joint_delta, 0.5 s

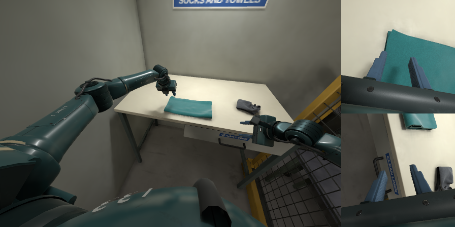R joints 55 62 -66 113 -123 47 -44, 527 -213 905, 60 36 -71, 76 0 65, 45. L joints 81 22 -83 50 -107 57 32, 720 186 911, 50 -11 -86, 0 -99 13, 43. Torso joints 374. Base. Head 15 42. Camera 109 22 1309, 72 19 -67, 26 -97 0

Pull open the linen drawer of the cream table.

R500500500500501500499500 L500499500499500501500500 B496499505 E499500
